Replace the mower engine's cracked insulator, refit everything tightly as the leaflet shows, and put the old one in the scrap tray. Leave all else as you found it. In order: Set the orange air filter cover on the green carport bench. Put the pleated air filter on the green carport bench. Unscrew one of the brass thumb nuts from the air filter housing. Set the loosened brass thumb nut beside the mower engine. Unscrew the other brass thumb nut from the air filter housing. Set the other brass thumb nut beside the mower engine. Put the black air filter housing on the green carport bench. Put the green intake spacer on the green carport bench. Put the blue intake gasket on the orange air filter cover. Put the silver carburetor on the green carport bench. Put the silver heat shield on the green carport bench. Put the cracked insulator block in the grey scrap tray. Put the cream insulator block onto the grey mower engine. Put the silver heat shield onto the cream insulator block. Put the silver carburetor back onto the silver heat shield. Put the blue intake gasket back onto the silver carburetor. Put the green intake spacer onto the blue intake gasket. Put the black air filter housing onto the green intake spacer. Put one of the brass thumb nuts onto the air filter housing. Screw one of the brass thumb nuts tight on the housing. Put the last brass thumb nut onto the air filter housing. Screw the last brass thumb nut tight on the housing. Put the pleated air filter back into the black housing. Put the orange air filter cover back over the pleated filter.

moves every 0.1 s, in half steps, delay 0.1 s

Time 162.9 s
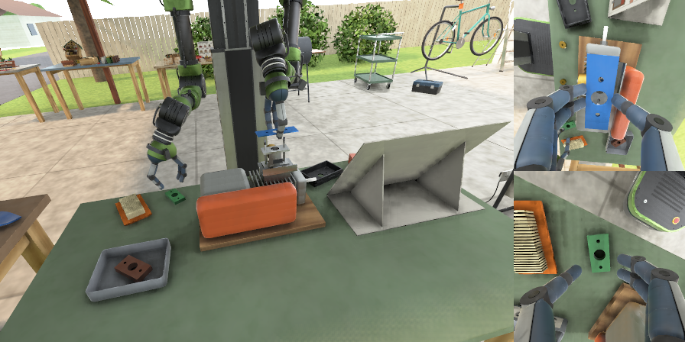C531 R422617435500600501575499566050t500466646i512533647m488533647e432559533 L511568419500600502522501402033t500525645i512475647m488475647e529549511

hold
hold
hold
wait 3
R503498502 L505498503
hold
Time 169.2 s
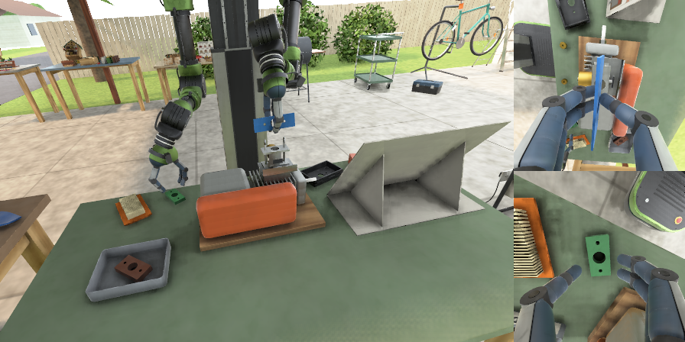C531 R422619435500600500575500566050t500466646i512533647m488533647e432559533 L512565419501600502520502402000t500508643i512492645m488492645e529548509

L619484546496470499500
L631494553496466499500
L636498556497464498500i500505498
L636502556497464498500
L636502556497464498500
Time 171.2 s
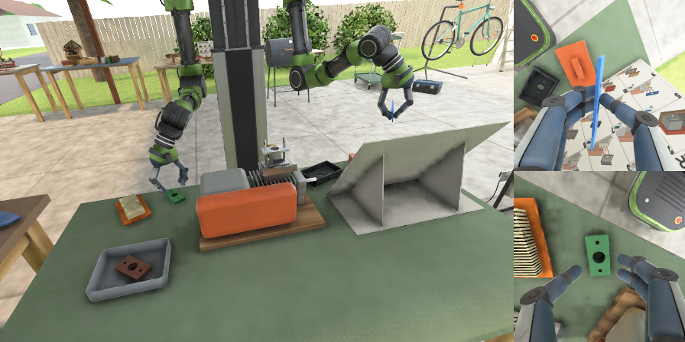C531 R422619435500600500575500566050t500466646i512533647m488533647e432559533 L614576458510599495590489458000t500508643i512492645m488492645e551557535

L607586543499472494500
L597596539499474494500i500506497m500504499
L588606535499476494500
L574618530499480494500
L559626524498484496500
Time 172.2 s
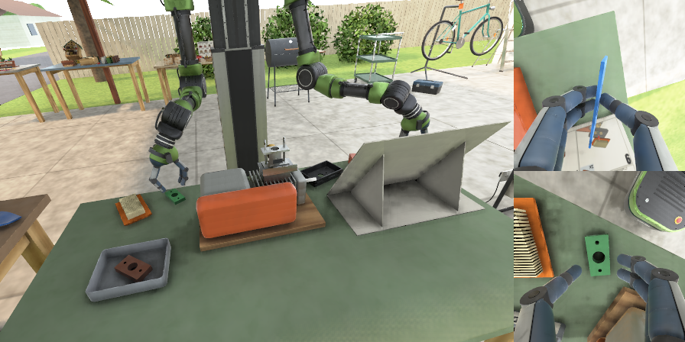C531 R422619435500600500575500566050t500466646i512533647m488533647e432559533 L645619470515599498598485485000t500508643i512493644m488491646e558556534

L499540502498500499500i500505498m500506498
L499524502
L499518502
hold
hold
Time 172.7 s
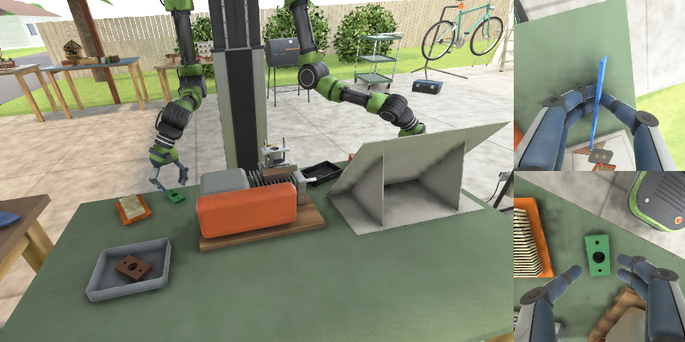C531 R422619435500600500575500566050t500466646i512533647m488533647e432559533 L645628470515599498598485485000t500508643i512493644m488492646e559555533

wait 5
L497498500
hold
hold
L497498500
hold
hold
hold
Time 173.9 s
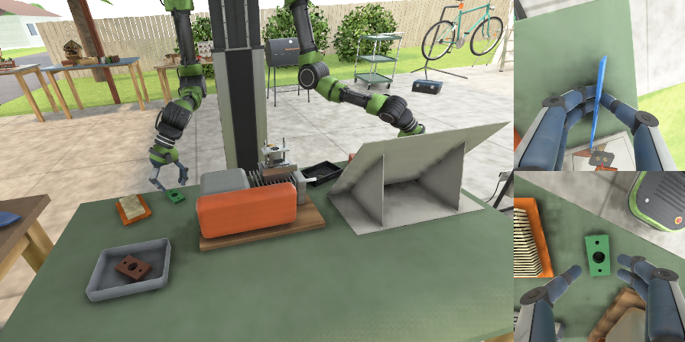C531 R422619435500600500575500566050t500466646i512533647m488533647e432559533 L644629469515599498598485485000t500508643i512493644m488492646e559555533

Lt500497499i500502499m500503499
Lt500499500i500501500m500501500
Lt500501500i500498500m500498500
Lt500503500i500497500m500497500
Lt500504500i500496500m500496500
Lt500509500i500491500m500490500
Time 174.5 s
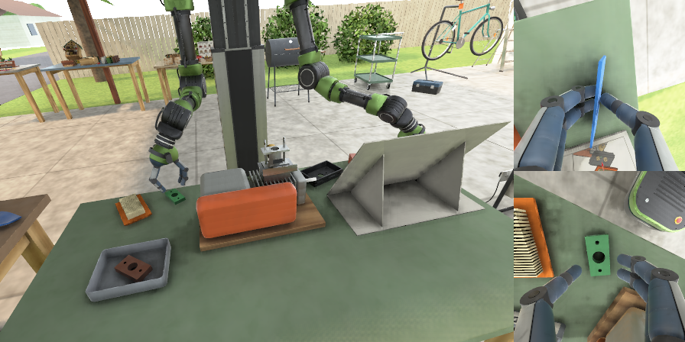C531 R422619435500600500575500566050t500466646i512533647m488533647e432559533 L644629469515599498598485485003t500511644i512490645m488490646e559555533

Lt500518501i500483501m500480500
Lt500525502i500475502m500469500
Lt500528501i500471501m500459498
Lt500522501i500470501m500460497
Lt500513500i500473499m500467496
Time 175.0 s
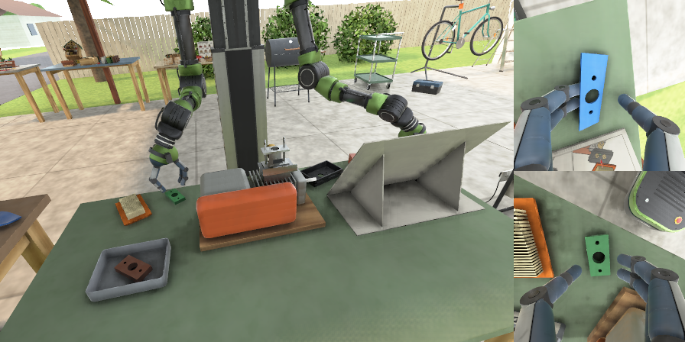C531 R422619435500600500575500566050t500466646i512533647m488533647e432559533 L645628469516599497598484485060t500540646i512466646m488459645e559555533

Li500477499m500477497
Li500480499m500488499
Li500482499m500508503
Li500483499m500518504
Lm500519504
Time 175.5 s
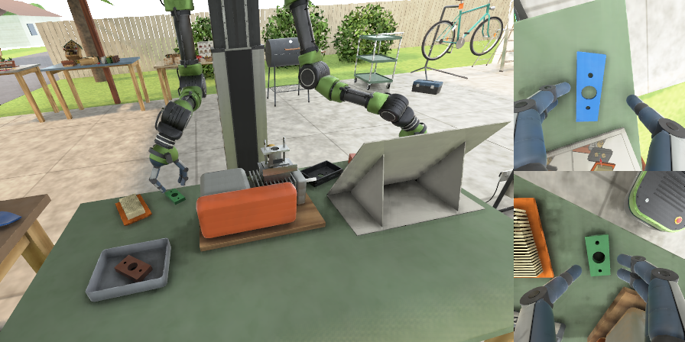C531 R422619435500600500575500566050t500466646i512533647m488533647e432559533 L645628469515599498598485485089t500549646i512450645m488435643e560555532

Li500489500m500517503
L497512505500500500500i500493500m500515502
L499512504500500503500i500498501m500514502
L499512504501498506500i500500501m500512501
L499510504501498508500i500502502
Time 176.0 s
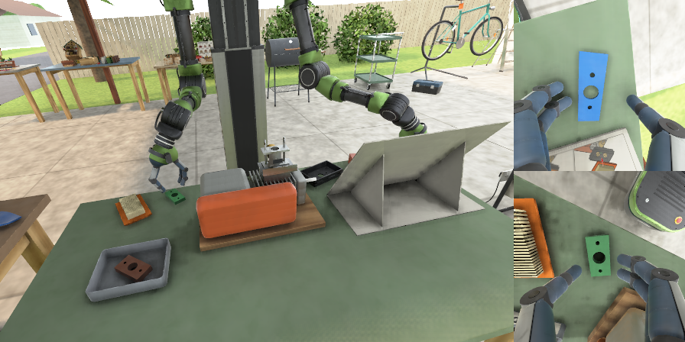C531 R422619435500600500575500566050t500466646i512533647m488533647e432559533 L644628469512599498598488485084t500549646i512442645m488453647e560555532

L499508504500498510500i500503501
L497508505502500511500i500505501m500503500
L497506505500500510500i500506501m500499500
L494504505501500508500i500507501m500497500
L492502504501500508500i500507501m500495500
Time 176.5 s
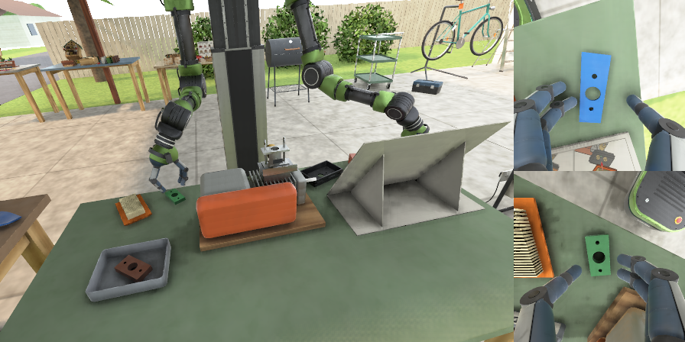C531 R422619435500600500575500566050t500466646i512533647m488533647e432559533 L644629469504600499599496485079t500549646i512445647m488460647e563554530

L491500503501500508500i500507501m500494500
L491500503i500506500m500494500
L489500502i500505500
L488498504
L486498502i500500499
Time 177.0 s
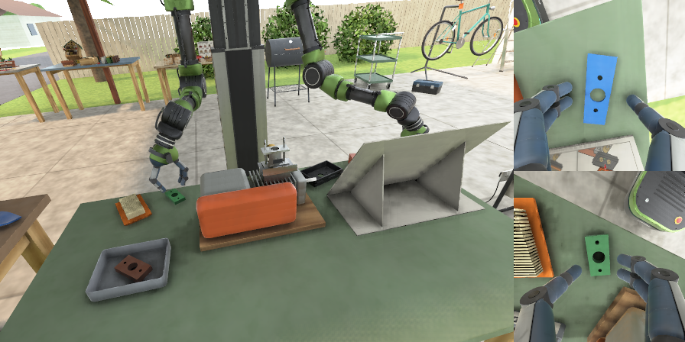C531 R423619435500600500575500566050t500466646i512533647m488533647e432559533 L642629470500600500599500486078t500549646i512454647m488453647e564554530

L485498504
L485498504i500498500
L485498504i500498500
L486498502
L488496504
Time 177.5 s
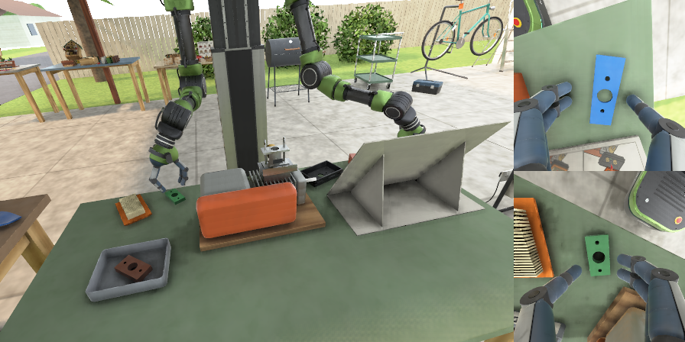C531 R422619435500600500575500566050t500466646i512533647m488533647e432559533 L639629470500600500599500485079t500549646i512453647m488452647e561554531

L488496504
L488498504
hold
L493498503
L496498502
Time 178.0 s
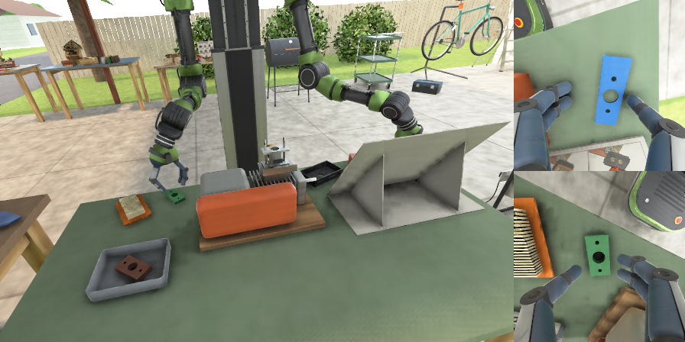C531 R422619435500600500575500566050t500466646i512533647m488533647e432559533 L637629471500600500599500486079t500549646i512452647m488452647e560555533

hold
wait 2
L502478501
L507460500500502500500
L518452498
L528460498500504500500
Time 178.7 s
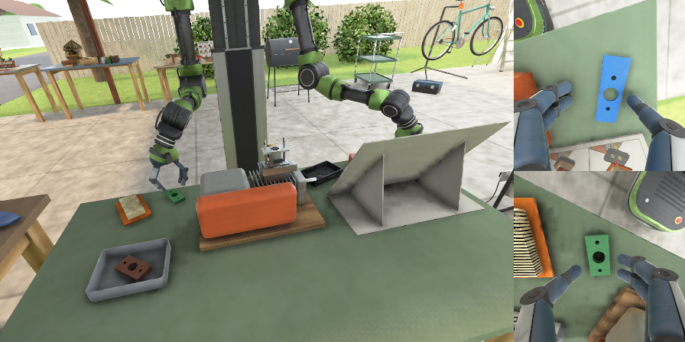C531 R422619435500600500575500566050t500466646i512533647m488533647e432559533 L638626471500600500599500485079t500549646i512452646m488452647e559555533

L525474496
hold
hold
hold
hold
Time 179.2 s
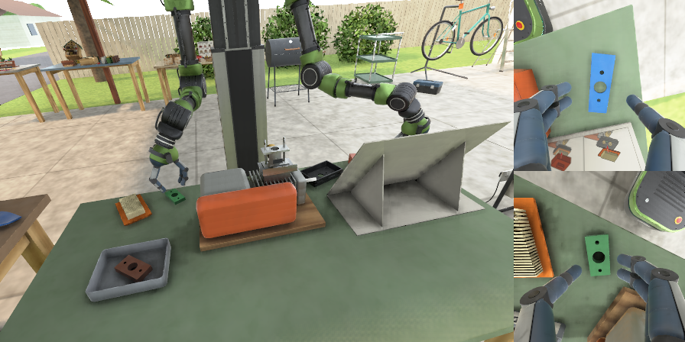C531 R423619435500600500575500566050t500466646i512533647m488533647e432559533 L641621470500600500599500484079t500549646i512452646m488452647e562554532

hold
Lt500504501i500496501m500496501
Lt500513502i500488502m500487502
Lt500518501i500480501m500481501
Lt500521499i500479499m500481499
Lt500515498m500486498
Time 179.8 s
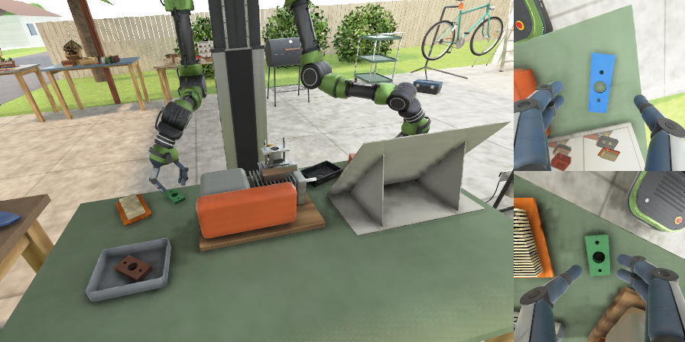C531 R422619435500600500575500566050t500466646i512533647m488533647e432559533 L641621470500600500599500484110t500564647i512436648m488437648e562554532

hold
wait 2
Lt500495500i500504500m500504500
Lt500488500i500512500m500512500
Lt500488500
Lt500489500i500510500m500511500
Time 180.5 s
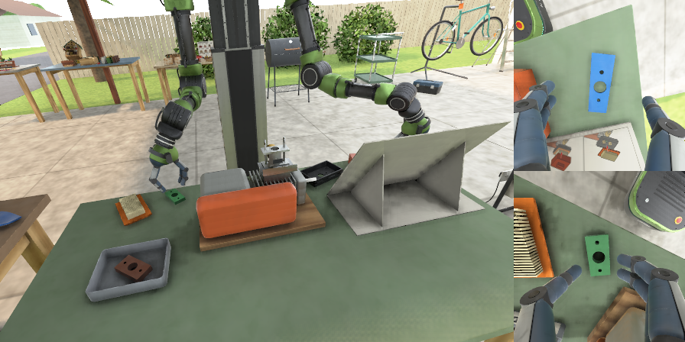C531 R422619435500600500575500566050t500466646i512533647m488533647e432559533 L641621470500600500599500484121t500570646i512432647m488432647e562554532

Lt500489500i500510500m500511500
Lt500489500i500511500m500511500
Lt500489500i500511500m500511500
Lt500489498i500511499m500511498
Lt500489494i500511495m500511494
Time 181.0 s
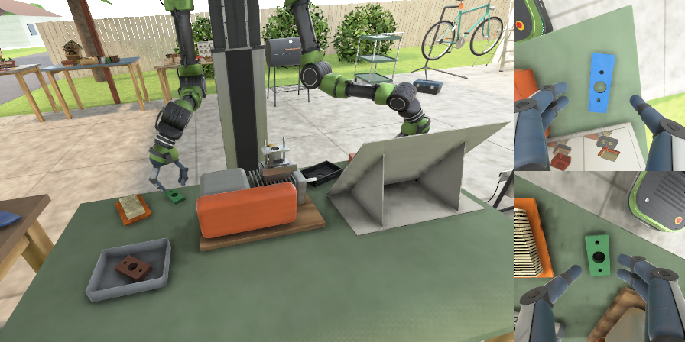C531 R422619435500600500575500566050t500466646i512533647m488533647e432559533 L641621470500600500599500484086t500552646i512449647m488449647e562554532

Lt500488489i500512490m500512489
Lt500488487i500511487m500511488
Lt500497500i500502500m500502500
Lt500499497i500500497m500501497
Lt500500499i500500499m500500499
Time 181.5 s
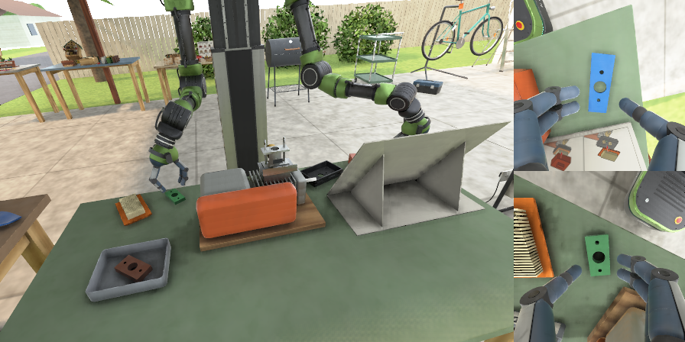C531 R422619435500600500575500566050t500466646i512533647m488533647e432559533 L641621470500600500599500484053t500535634i512465636m488466636e562554532

Lt500495496i500504497m500504497
Lt500497495i500504494m500503495
Lt500498499i500501499m500501499
Lt500500497i500500496m500500496
Lt500499499i500499500m500499500
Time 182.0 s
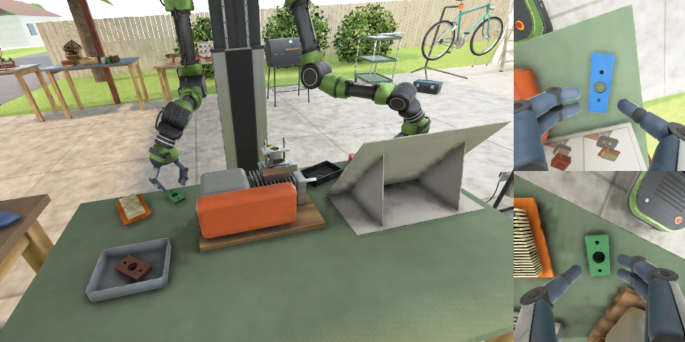C531 R422619435500600500575500566050t500466646i512533647m488533647e432559533 L641621470500600500599500484048t500533631i512468633m488468633e562554532

Lt500496498i500503499m500502499
Lt500500499i500501500m500500499
Li500501499
hold
Li500499499
hold
L499500502
L499504502
L499506502
L499506502
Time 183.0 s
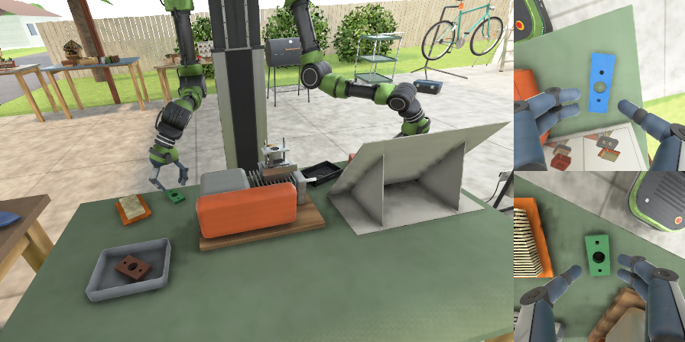C531 R422619435500600500575500566050t500466646i512533647m488533647e432559533 L641622470500600500599500484047t500532629i512468631m488468631e562554532

L499506502
L499506502
hold
hold
hold
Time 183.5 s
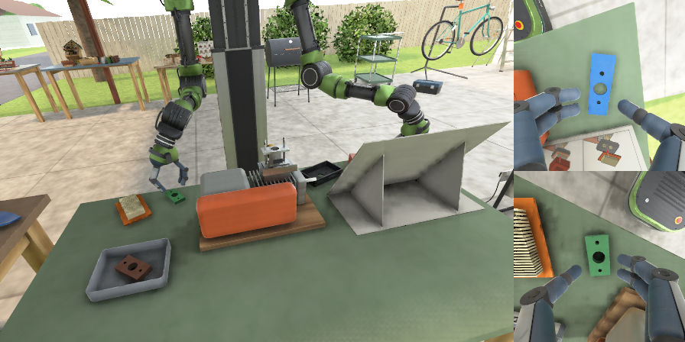C531 R422619435500600500575500566050t500466646i512533647m488533647e432559533 L641623470500600500599500484047t500532629i512468631m488468631e562554531

hold
L500516503
L502534501
L502548501
L502550501
L499536502
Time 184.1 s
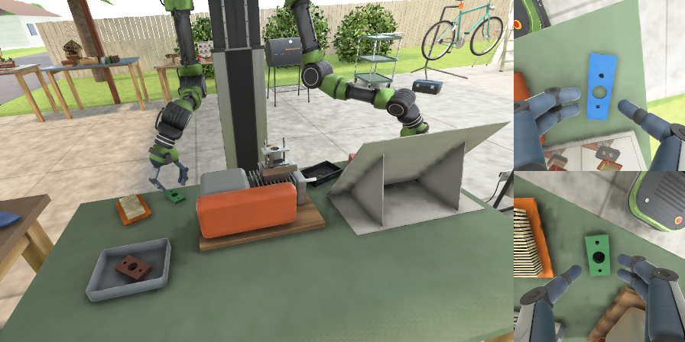C531 R422619435500600500575500566050t500466646i512533647m488533647e432559533 L642628470500600500599500484047t500532629i512468631m488468631e563554531

L499520502
hold
hold
hold
hold
L500500500
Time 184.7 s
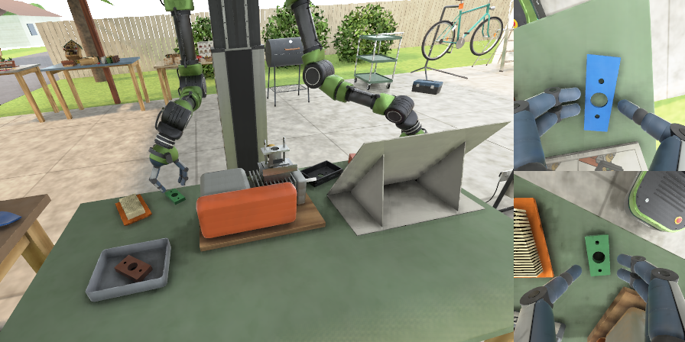C531 R422619435500600500575500566050t500466646i512533647m488533647e432559533 L642632470500600500599500484047t500532629i512468631m488468631e564553530

L500502500
L500504500
L499504502
L499504502
L498506503
hold
L499498502t500501501
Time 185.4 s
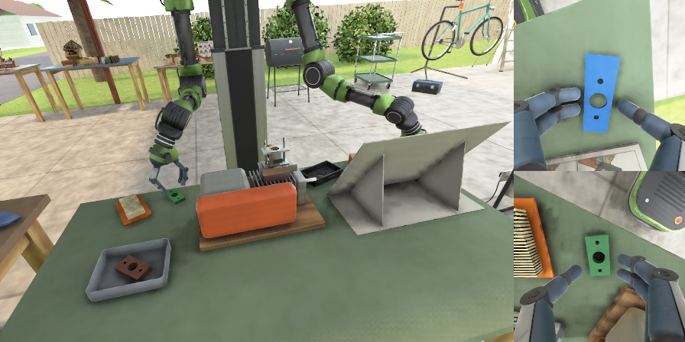C531 R422619435500600500575500566050t500466646i512533647m488533647e432559533 L642633470500600500599500484047t500532629i512468631m488468631e564553529

Li500501500
hold
Lt500501501
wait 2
Lt500495500i500505500m500505500
L499500502
Lt500495500i500505500m500505500
Lt500495500i500505500m500505500
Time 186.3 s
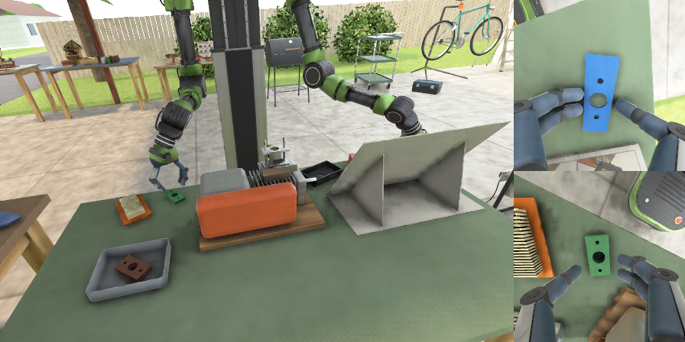C531 R422619435500600500575500566050t500466646i512533647m488533647e432559533 L642633470500600500599500484039t500529630i512473631m488472631e564553529

Lt500495500i500505500m500505500
Lt500495500i500505500m500505500
Lt500495500i500499500m500505500
Lt500495500i500498500m500505500
L499500502t500495500m500500499
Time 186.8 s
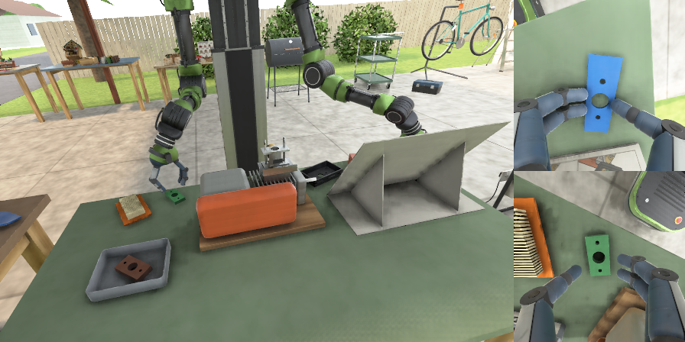C531 R422619435500600500575500566050t500466646i512533647m488533647e432559533 L642633470500600500599500484029t500523630i512477631m488477631e564553530

Lt500495500
Lt500495500m500500499
Lt500500499i500501499m500502499
Lt500498498i500503499m500504499
Lt500497498m500505498
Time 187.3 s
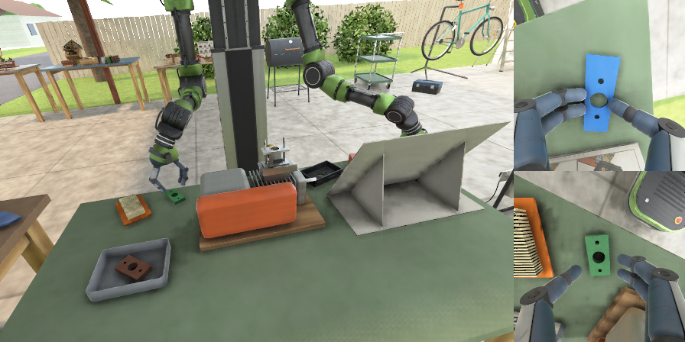C531 R422619435500600500575500566050t500466646i512533647m488533647e432559533 L642633470500600500599500484027t500520629i512476630m488476631e564553530

hold
Lm500504499
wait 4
L499492502
L499484502
L499478502
L499474502
L499474502
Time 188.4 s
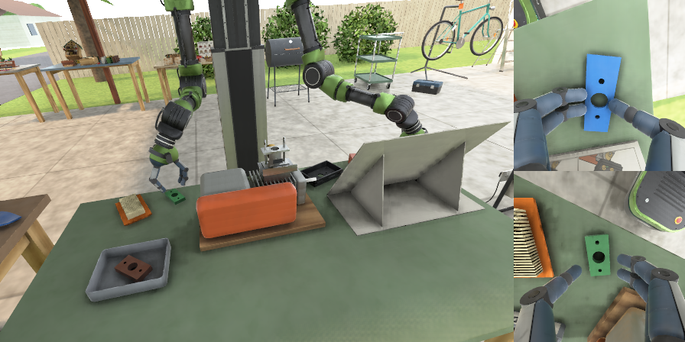C531 R422619435500600500575500566050t500466646i512533647m488533647e432559533 L642631470500600500599500484027t500520629i512476630m488476631e564554530

L499474502
L499480502
hold
hold
hold
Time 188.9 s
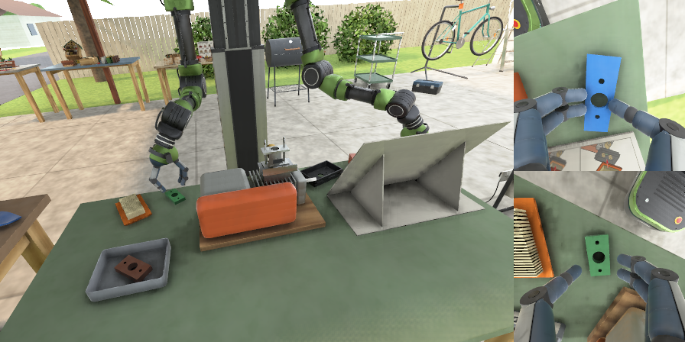C531 R422619435500600500575500566050t500466646i512533647m488533647e432559533 L642627470500600500599500484027t500520629i512476630m488476631e563554531

hold
L499486502
L497470500
L496440499500502500500
L490410498
L477384494500506500500
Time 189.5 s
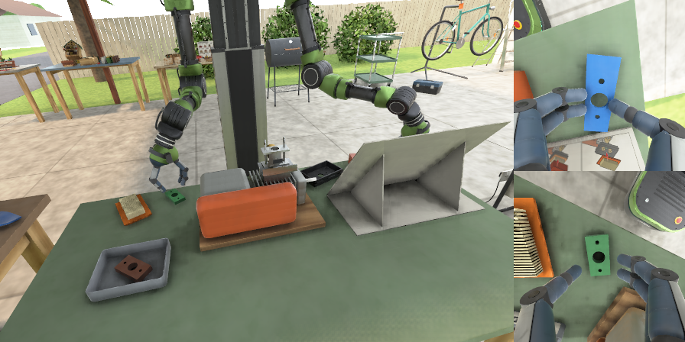C531 R422619435500600500575500566050t500466646i512533647m488533647e432559533 L642623470500600500599500483027t500520629i512476630m488476631e562554531

L465370488500510500500
L447368482500514500500
L430372475500518500500
L414382469500522500500
L400392465502526501500
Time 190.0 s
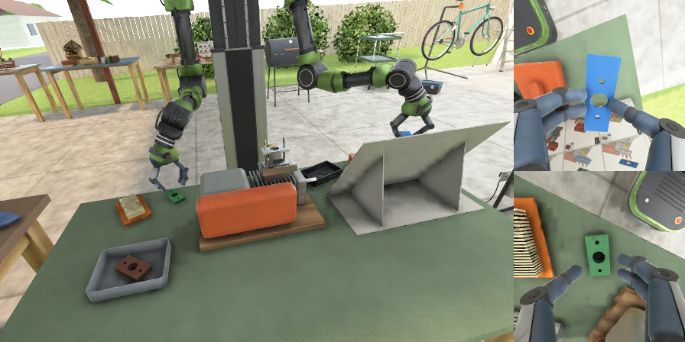C531 R422619435500600500575500566050t500466646i512533647m488533647e432559533 L635600467501600500597499477027t500520629i512476630m488476631e558555533

L389406459500530503500
L380416455500532503500
L374428454500532503500
L369438453502534501500
L365446452500534500500
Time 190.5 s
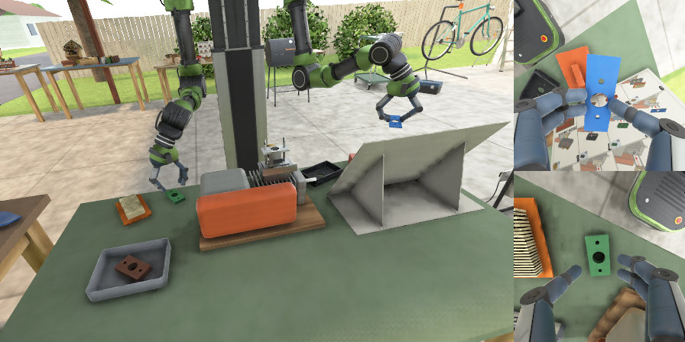C531 R422619435500600500575500566050t500466646i512533647m488533647e432559533 L613581459500600500591499458027t500520629i512476630m488476631e553556533

L362454450499536502500
L360460449499536502500
L360466449499536502500
L360472449500536503500
L360474449500538503500
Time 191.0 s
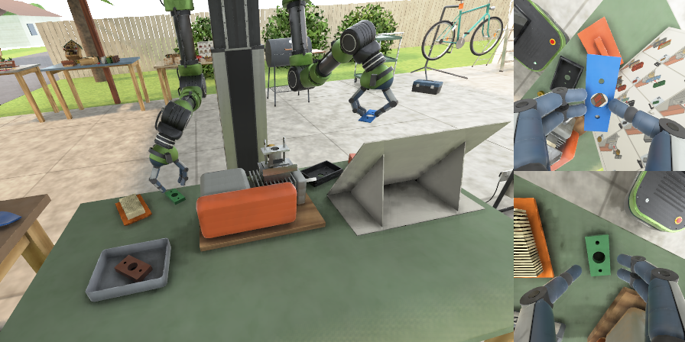C531 R422619435500600500575500566050t500466646i512533647m488533647e432559533 L586572449501600500578499438027t500520629i512476630m488476631e547557532

L359480448500538503500
L359482448499538502500
L359486448499538502500
L359488448499536502500t500497499i500503498
L359490448499536502500
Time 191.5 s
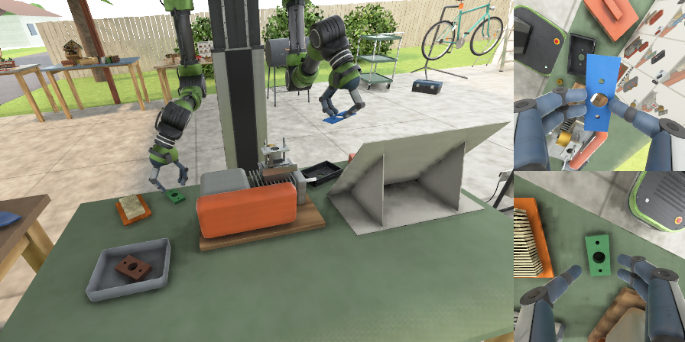C531 R422619435500600500575500566050t500466646i512533647m488533647e432559533 L559568438500600500560500420027t500520629i512476630m488476631e543555526

L359492448499536502500
L359496448499538502500
L357498449499538502500
L360500449499538502500
L367506453499534502500
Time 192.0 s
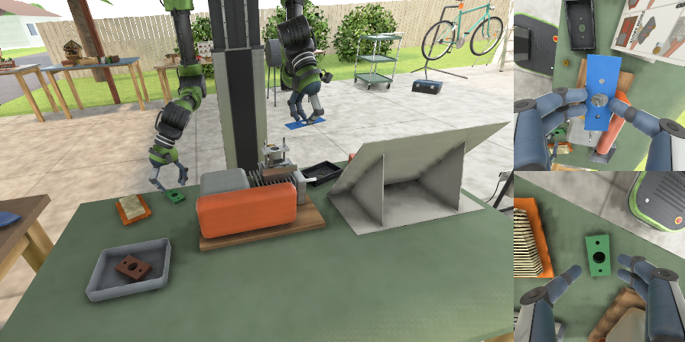C531 R422619435500600500575500566050t500466646i512533647m488533647e432559533 L531567427500600500538500407027t500521630i512477630m488477631e535553518

L396520464499528502500
L430532475499518502500
L464528489499510502500
L485516497
hold
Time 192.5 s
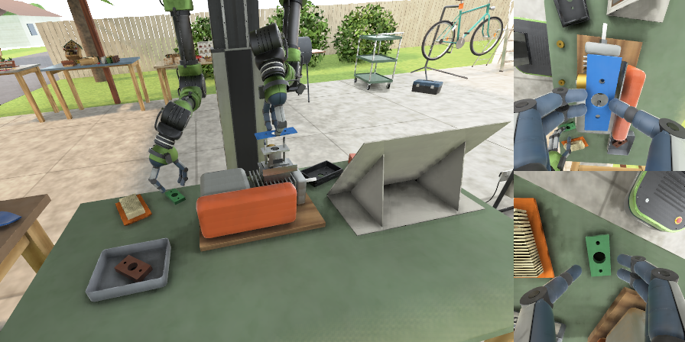C531 R422619435500600500575500566050t500466646i512533647m488533647e432559533 L511571419500600500521500402027t500521630i512477630m488477631e529550513

hold
hold
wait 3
L503498502
hold
hold
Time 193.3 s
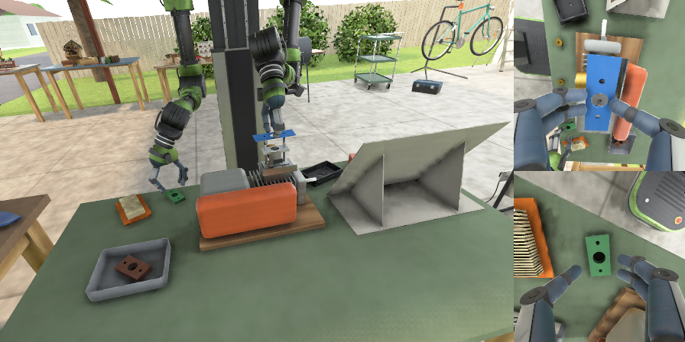C531 R422619435500600500575500566050t500466646i512533647m488533647e432559533 L510571419499600500520500402027t500521630i512477630m488477631e529550513

hold
L502500501499500502500
L502502501
L502506501t500496498i500502500
L502506501499500502500
L502506501
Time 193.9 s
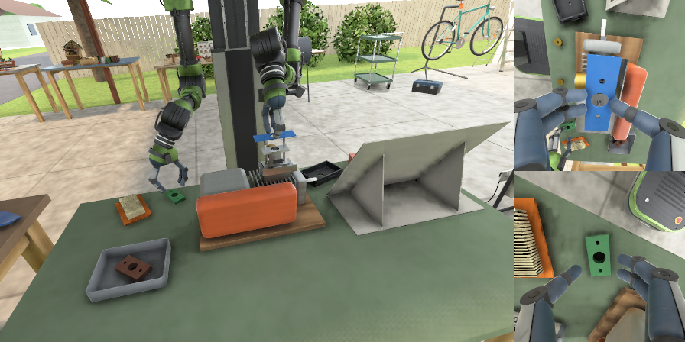C531 R422619435500600500575500566050t500466646i512533647m488533647e432559533 L511572419499600499520499402027t500521630i512477630m488477631e530550513

hold
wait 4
L502500501
L502502501
L502504501
L500504503
